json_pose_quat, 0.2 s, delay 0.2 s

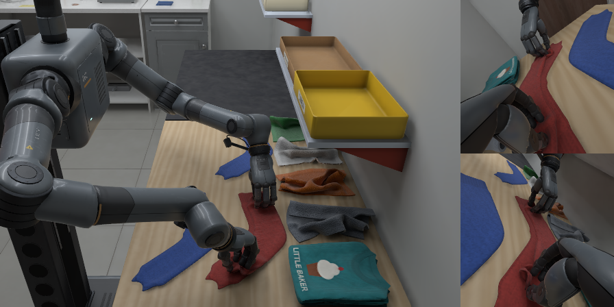R 500 -316 25, 1 0 -100, 66 75 1, 16, tips 17 31 124, 25 63 124, 6 63 125, -14 63 121. L 576 -65 23, 0 0 -100, -21 98 0, 17, tips 17 -29 124, 25 -63 124, 6 -63 124, -14 -63 121. Base. Camera 477 -1061 782, 1 86 -51, 100 -1 0
{"right": {"position": [0.500, -0.316, 0.025], "rotation": [0.004, 0.355, 0.935, 0.002], "gripper": 0.016, "thumb": [0.017, 0.031, 0.124], "index": [0.025, 0.063, 0.124], "middle": [0.006, 0.063, 0.125], "ring": [-0.014, 0.063, 0.121]}, "left": {"position": [0.576, -0.065, 0.023], "rotation": [0.000, 0.106, -0.994, 0.000], "gripper": 0.017, "thumb": [0.017, -0.029, 0.124], "index": [0.025, -0.063, 0.124], "middle": [0.006, -0.063, 0.124], "ring": [-0.014, -0.063, 0.121]}, "base": [0.000, 0.000, 0.000]}

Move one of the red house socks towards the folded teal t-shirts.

{"right": {"position": [0.496, -0.320, 0.025], "gripper": 0.030, "thumb": [0.017, 0.022, 0.124], "index": [0.026, 0.072, 0.124], "middle": [0.006, 0.072, 0.125], "ring": [-0.015, 0.072, 0.121]}, "left": {"position": [0.576, -0.060, 0.023], "gripper": 0.030, "thumb": [0.017, -0.022, 0.124], "index": [0.026, -0.072, 0.124], "middle": [0.006, -0.072, 0.124], "ring": [-0.015, -0.072, 0.121]}}
